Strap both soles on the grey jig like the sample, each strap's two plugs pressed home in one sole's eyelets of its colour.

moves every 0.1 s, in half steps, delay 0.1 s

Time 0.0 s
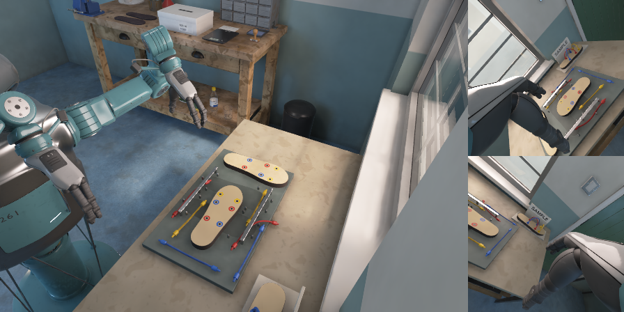C541 R422633357500600500579500439096t515488623i521606624m504606625e367586307 L470628437500600500421500561096t515512623i521394624m504394625e434632499

hold
Lm500502500
Li498500500m500519499
Li496500500m500544485
Li495500500m501555462
Lm502541456
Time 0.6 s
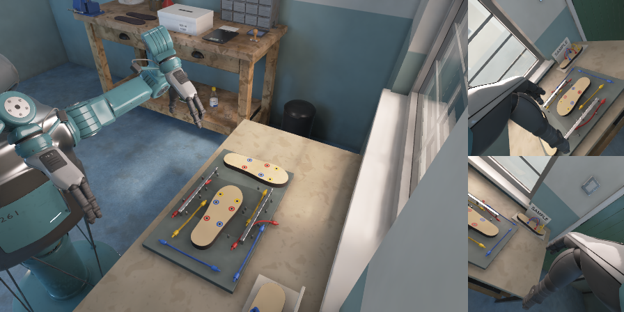C541 R421633357500600500579500439096t515488623i521606624m504606625e367586307 L470628437500600500421500561080t515512623i517394624m504439609e434632499

Li498500500m502517469
hold
Lm500501494
Lm500500496
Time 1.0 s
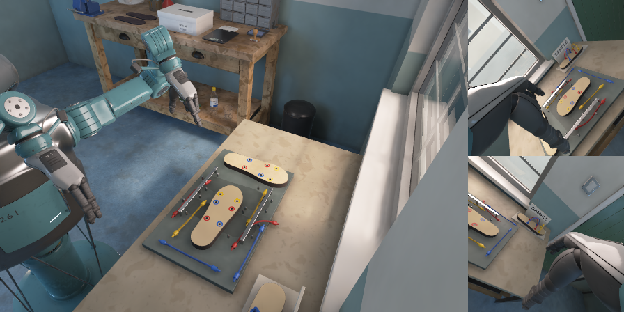C541 R421633357500600500579500439096t515488623i521606624m504606625e367586307 L470628437500600500421500561071t515512623i516395624m506456578e434632499

Rm500498500 Lm500500497
Ri498500500m500481499
Ri496500500m500456485
Ri495500500m501445462
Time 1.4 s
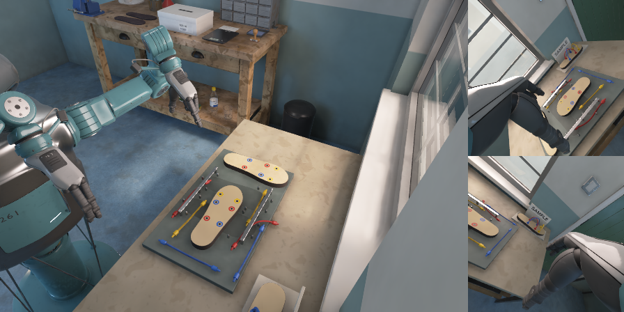C541 R421633357500600500579500439091t515488623i519605624m504583622e367586307 L470628437500600500421500561072t515512623i516394624m506456575e434632499

Rm502459456
Ri498500500m502483469
hold
Rm500499494
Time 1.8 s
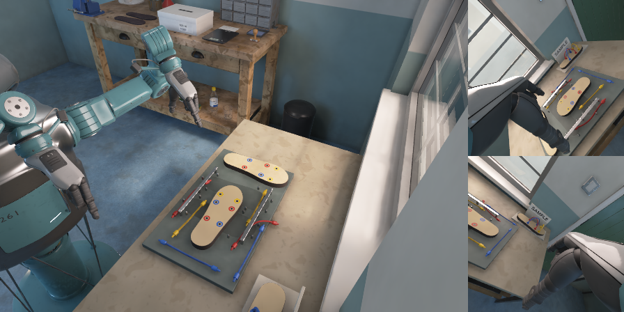C541 R421633357500600500579500439071t515488623i516605624m506544579e367586307 L470628437500600500421500561072t515512623i516394624m506456575e434632499

Rm500500496
Rm500500497
R500502500 L500502500
Re500492500 Le491492507
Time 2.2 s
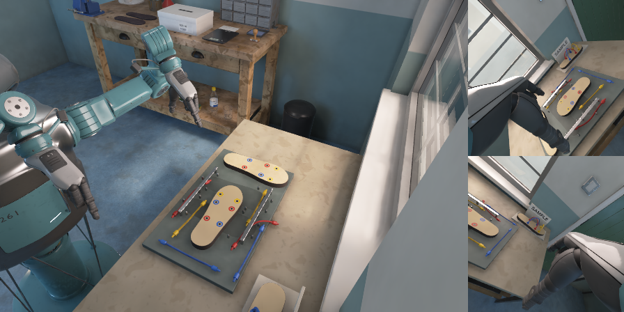C541 R421633357500600500579500439072t515488623i516605624m506544575e367586307 L470628437500600500421500561072t515512623i516394624m506456575e434632499

Re498486500 Le483484512
R500500500e498482500 L500500500e480480515
Re498484500 Le478480515
Re496480502 Le476474517
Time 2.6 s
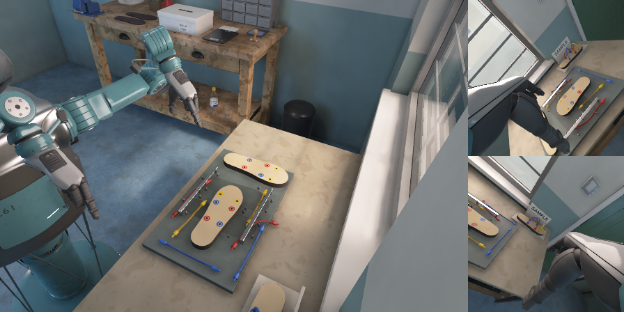C541 R422633357500600500579500439072t515488623i516605624m506544575e366582308 L470628437500600500421500561072t515512623i516394624m506456575e430628501

Re498478502 Le474472517
Re498474502 Le474468517
Re499474504 Le472466518
Re499474504 Le472464518
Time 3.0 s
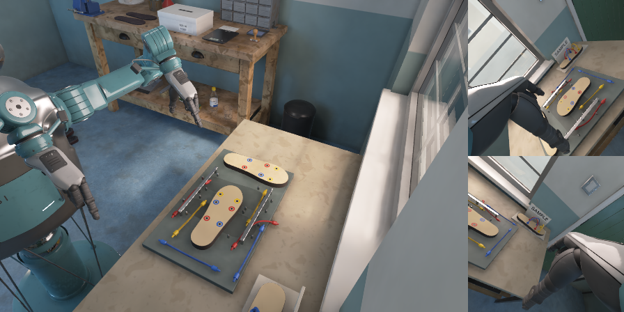C541 R422633357500600500579500439072t515488623i516605624m506544575e366577308 L470628437500600500421500561072t515512623i516394624m506456575e425622505

Re499474504 Le474464517
Re499472506 Le476462515
Re499474506 Le478462515
Re499476506 Le479464513
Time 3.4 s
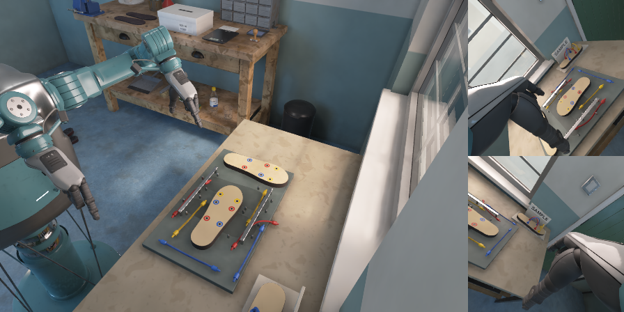C541 R422633357500600500579500439072t515488623i516605624m506544575e365571310 L470628437500600500421500561072t515512623i516394624m506456575e420614508

R500500500e499478504 L500500500e483468510
Re501480504 Le485470510
Le489474507
Re501486504 Le491478507
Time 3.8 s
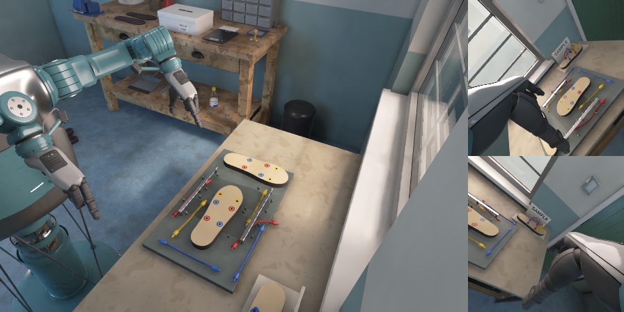C541 R421633357500600500579500439072t515488623i516605624m506544575e366567311 L470628437500600500421500561072t515512623i516394624m506456575e417607510

R500500500 L500500500
R500496500e498490502 L500496500e494488503
hold
hold
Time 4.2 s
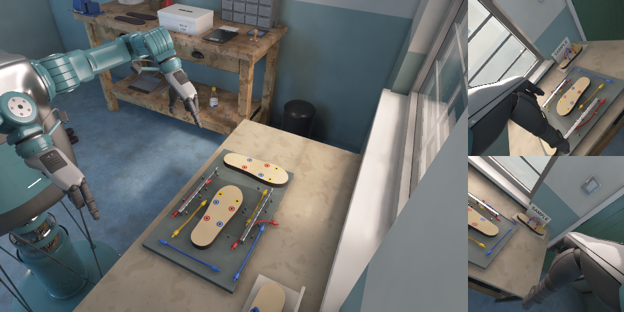C541 R421633357500600500579500439072t515488623i516605624m506544575e365566311 L470628437500600500421501561072t515512623i516394624m506456575e416605511

R500500500
L500500500
hold
hold
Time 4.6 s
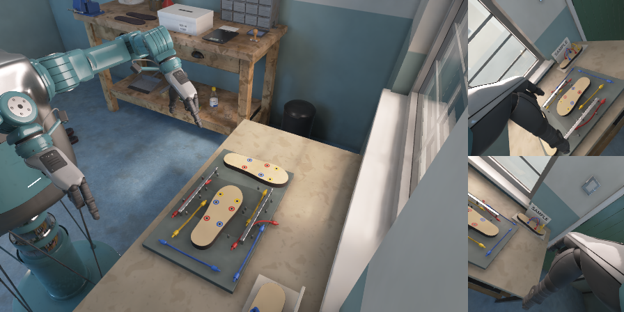C541 R422633357500600500579500439072t515488623i516605624m506544575e365566311 L470628437500600500421500561072t515512623i516394624m506456575e416605511

B500501501
B501509504
B502521509
B504534515
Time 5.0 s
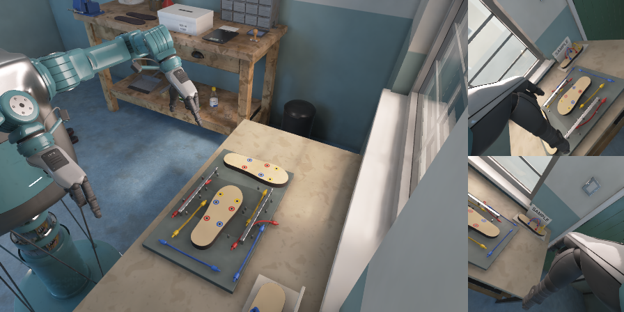C541 R424633360500600500580500440072t515488623i516605624m506544575e369566314 L472628441501600500420500560072t515512623i516394624m506456575e417605515

B505545520
B506554524
B506560526
B506562527
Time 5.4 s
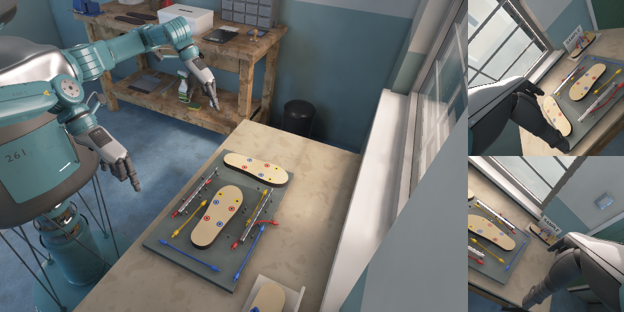C541 R443633384500600500584500445072t515488623i516605624m506544575e391566334 L485628468500600500416500555072t515512623i516394624m506456575e425605537

B506562527
B505559526
B505552524
B504543520
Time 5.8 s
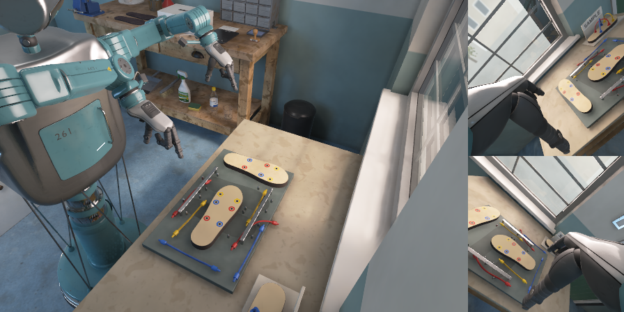C541 R462633412500600500588500452072t515488623i516605624m506544575e414566358 L497628500500600500412500548072t515512623i516394624m506456575e432605563

B504533515
B502521509
B501508504
hold
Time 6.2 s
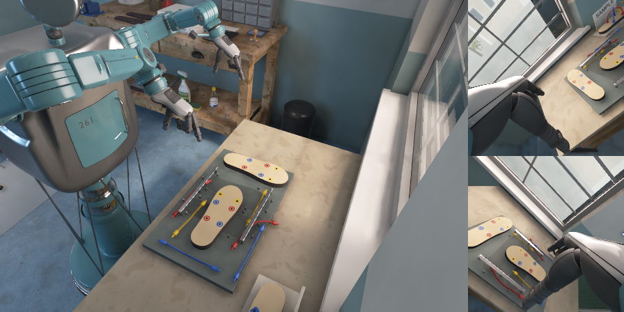C541 R469633424500600500589500455072t515488623i516605624m506544575e422566368 L502628512500600499411500545072t515512623i516394624m506456575e434605573

hold
hold
hold
hold
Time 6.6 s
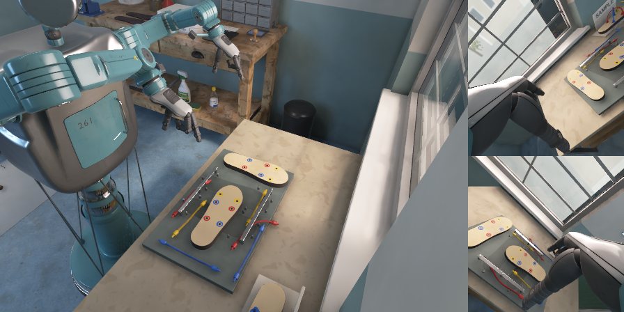C541 R469633423500600500589500455072t515488623i516605624m506544575e423566367 L501628512500600500411500545072t515512623i516394624m506456575e434605573

hold
R497516492500502500500t500503501i500498501 L505508489504512498500t500497501i500502501
R494534485500504500500t500508501i500492501e501506496 L509518479507524495500t500492501i500508501e519506493
R490560473500506500500t500511501i500489501e506526483 L516528464511536493500t500489501i500511501e531508490
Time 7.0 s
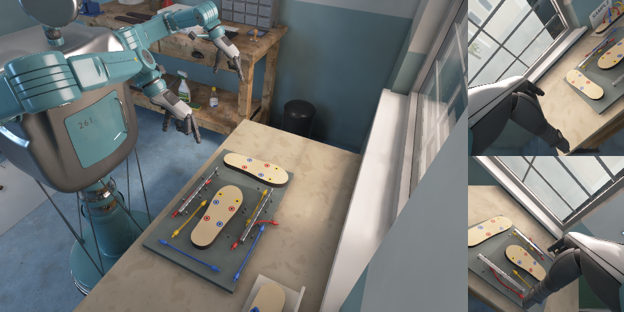C541 R468636422500600500589500454067t515491624i516602625m506544575e423566367 L502630510502600502415500552066t515509624i516398625m506456575e435605573

R487580463500508500500t500511500i500488500e509542475 L518532455513546490500t500489500i500512500e536504485
R484596456502510500500t500512500i500487500e511554474 L520538453513552488500t500488500i500513500e534502485
R484600454502512500500t500512500i500487500e509552477 L520536453512552486500t500488500i500514500e536498483
R484602452500512500500t500514500i500486500e507556477 L518538453510552485500t500486500i500514500
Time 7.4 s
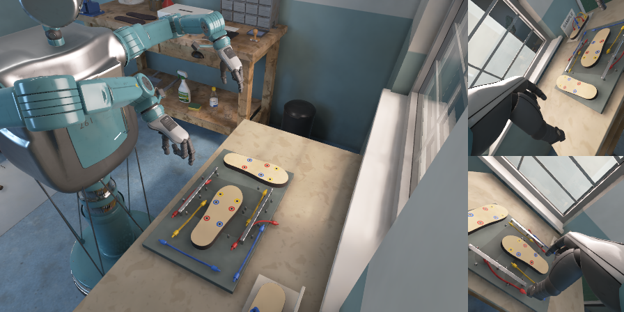C541 R465654413500600501585500448043t515506624i516585625m506544575e425576362 L507637500512599509438500578043t515494624i516415625m506456575e443606570

R484602452500510500500t500512500i500487500e507576473 L518538453510552483500t500488500i500512500
R484602454500510498500t500511500i500488500e499604458 L520538455508552483500t500489500i500512500
R482602456502510498500t500509500i500489500e488622453 L520538455506552483500t500491500i500511500
R487592463502508500500t500509500i500496500e479618460 L518538455504552483500t500491500i500509500
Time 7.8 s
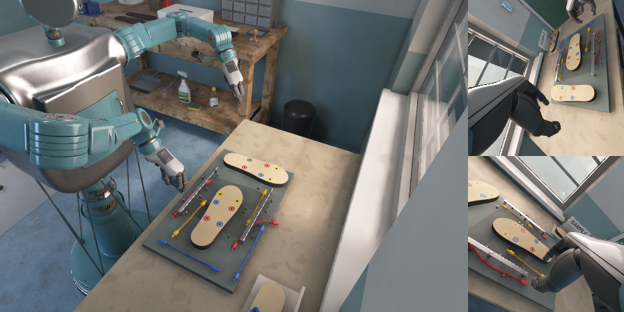C541 R462676404501600501581500441021t515520624i516569625m506544575e425596354 L511645491527596508471500596021t515480624i516431625m506456575e450602567

R491580475500506500500t500508500i499496500e479602475 L519540457504552481500t500490500i499504500
R496556488t501510498i501488497m500500498e487564492 L517536460502550482500t500497499i500504499
R498534496t500501500i500499500m500500499e494532501 L516532466500544484500t502481494i503521493m500500497
R500512500t500506499i500495499 L513522474498532488500t500498500i500501500m500500499
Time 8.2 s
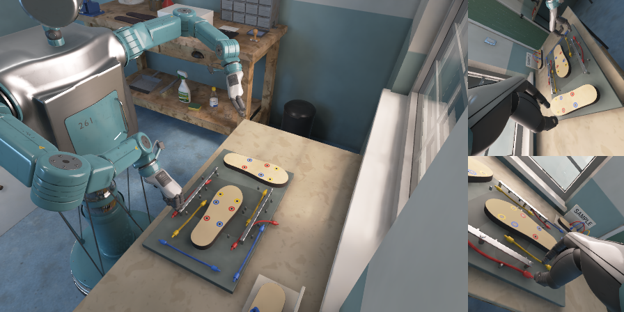C541 R461688400501600501579500439008t516529624i516561624m506544574e422610351 L515652483539592499502500600010t515472624i516437625m506456574e455599564

R500504500t502520494i503483494m500500498 L508516485499520492500t501486496i502510496m500500499e517488490
Rt500503500i500498500m500500501 L503506494499510496500t499507502i498490503m500500502e508492497
Rt499493502i498509503 Lt499506502m500500501
Ri498513504 L500500500i498491503
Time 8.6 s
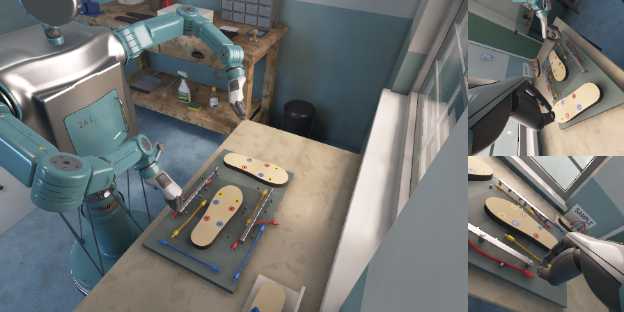C541 R461689400501600501580500439001t516535623i516559624m506544574e421611351 L517654480543590494515500599004t516467623i516440624m506456574e459597561

hold
Ri500502500
L500500500
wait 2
L498500498
hold
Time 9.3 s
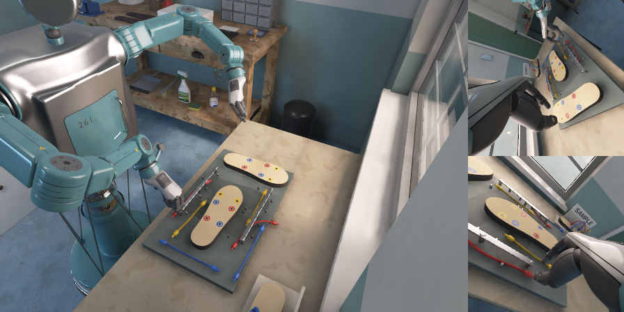C541 R461689400501600501580500439011t515528625i516565626m506544574e421611351 L517654480543590494515500599009t515471624i515437625m506456574e459597561

L500500500
hold
hold
R498520502498502500500e498526502
R496538502e492550503
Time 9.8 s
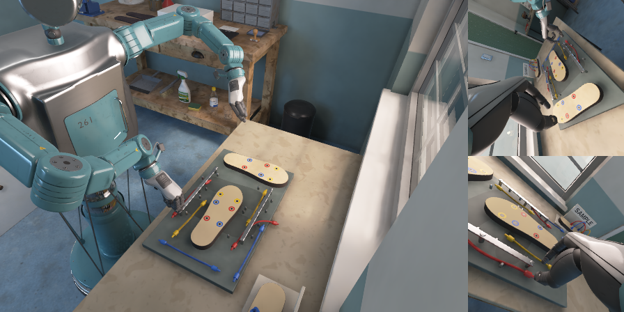C541 R461690400501600501579500439011t515528625i516565626m506544574e421613351 L517654480543590494515500599009t515471624i515437625m506456574e459597561

R496546502e491550505
R500542500
R500532500
R500520500e494522501
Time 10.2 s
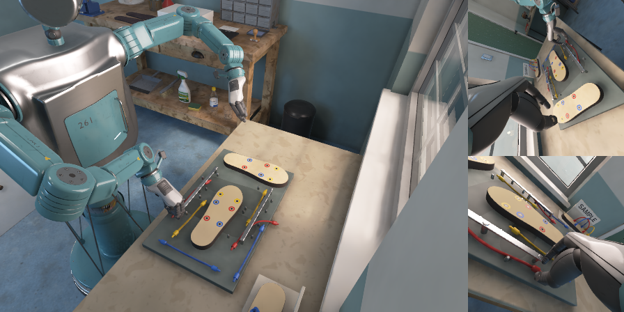C541 R461699401501600500579500439011t515528625i516565626m506544574e420621352 L517654480543590494515500599009t515471624i515437625m506456574e459597561

R500508500e494516499
hold
Rt501500500
Ri499501500
hold
Rt501506500i500495500
hold
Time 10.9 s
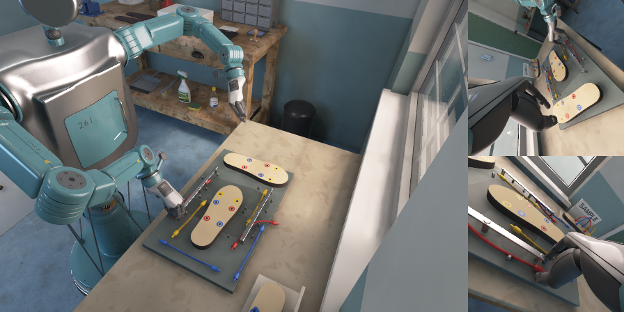C541 R461699401501600501579500439011t514528625i515565626m506544574e419622352 L517654480543590494515500599009t515471624i515437625m506456574e459597561

Ri500494500
Rt501508499i501492499
Rt501508499i501492499
Rt501508499i501491499
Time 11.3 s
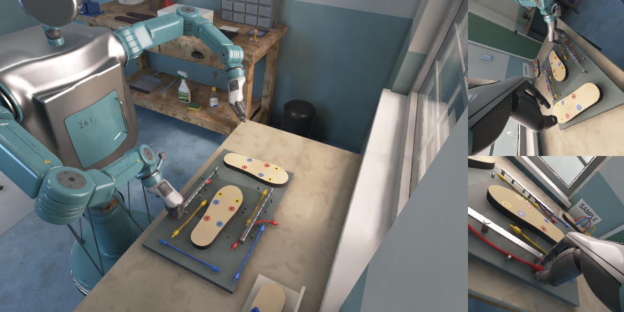C541 R461698400501600500579499439006t514532625i515562626m506544574e419622352 L517654480543590494515500599009t515471624i515437625m506456574e459597561

Rt501507499
R494510503501500504500t500501500i501491499
R494510503t501502499i501494498
Rt501507498i502490496m500500497
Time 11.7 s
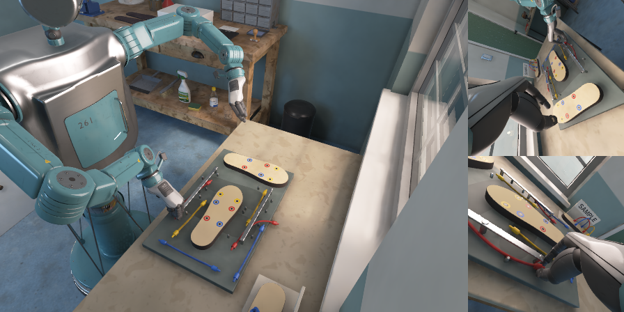C541 R461698400501600500579499438001t515535625i515559627m506544574e419622352 L517654480543590494515500599009t515471624i515437625m506456574e459597561

Rt501508497i502489495
Rt501508498i502488496m500500497
Rm500500497
Rm500500497
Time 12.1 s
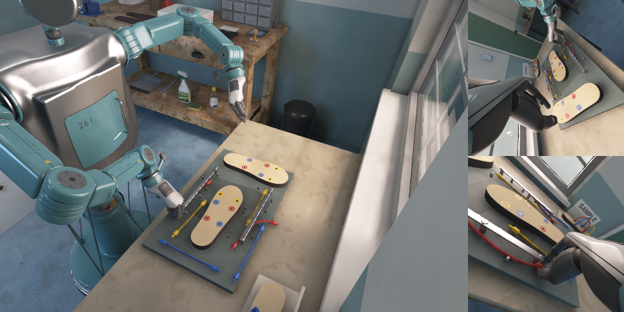C541 R461699400501600500579499438000t514537624i516559626m506544571e419622352 L517654480543590494515500599009t515471624i515437625m506456574e459597561

Rm500500497
hold
Rm500500497
R500500500500500500500
hold
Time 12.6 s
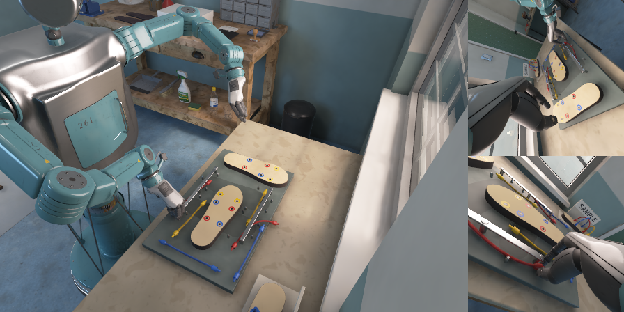C541 R461699400501600500579499438000t514537624i516558626m506544567e419622352 L517654480543590494515500599009t515471624i515437625m506456574e459597561

Rt502507498m500500497
hold
R500500500i501493498
hold
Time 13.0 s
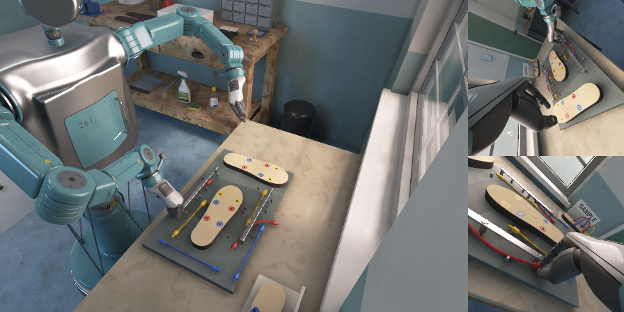C541 R461698400501600500579499438000t514536624i516555625m507544564e419622352 L517654480543590494515500599009t515471624i515437625m506456574e459597561

hold
Rt503509497m500501499
Rt503508497i501494498
R498504500t501504499i500497499
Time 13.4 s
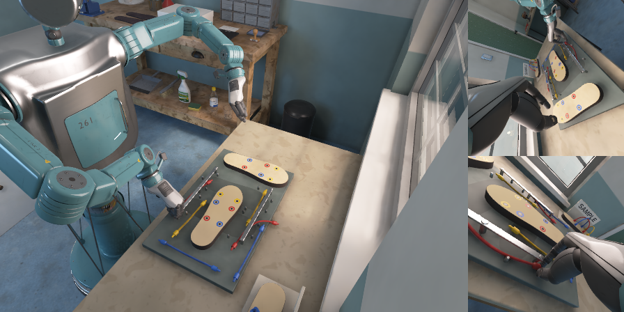C541 R461698400501600500579499438000t514537624i516555626m507545563e419622352 L517654480543590494515500599009t515471624i515437625m506456574e459597561

R496508502500500502500t500499500i500501500m500499501
R496508502t500499500
R496508501t500498500i500502500
Rt500498500i500502500
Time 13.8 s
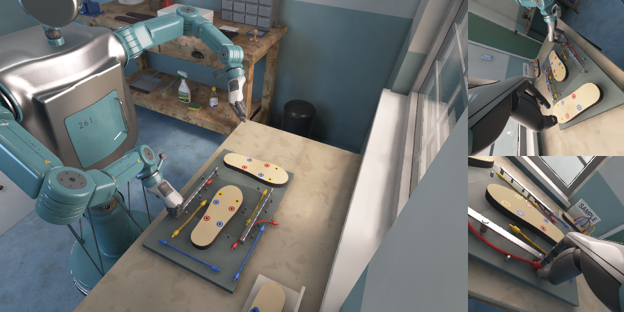C541 R461699400501600500579499438000t514535624i516557626m507544564e419622352 L517654480543590494515500599009t515471624i515437625m506456574e459597561

Rt500496500i499504500
Rt501492500i499508500m500500502
Rt501491501i499509500m500497504
R498506500t501491501i498510500m500499507
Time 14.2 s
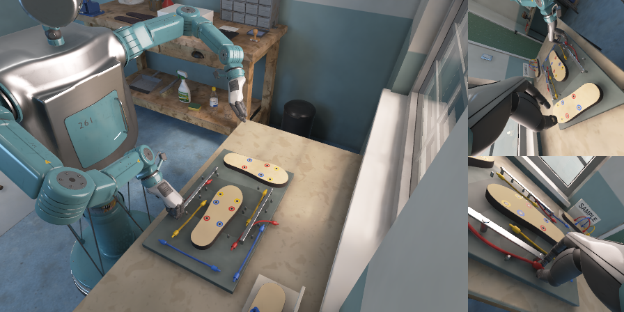C541 R461699400501600500579499438003t514533623i516559624m507544565e419623352 L517654480543590494515500599009t515471624i515437625m506456574e459597561

Ri498509501m500501505
R498500502t501491502m500501503
R498490502t501498501i500503501m499501504
R500472500t501506499i501496499m499500502
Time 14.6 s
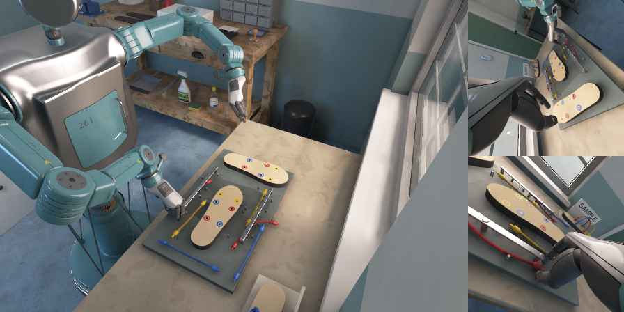C541 R460699400500600500579500438013t515527624i515568625m507543571e419622352 L517654480543590494515500599009t515471624i515437625m506456574e459597561

R500454498t500511498i501492498m500500497
R500450498m500500497
R500456500t499496501i499502501m500500503e503470492
R500472500t500498501i500502501m500500504e503478496
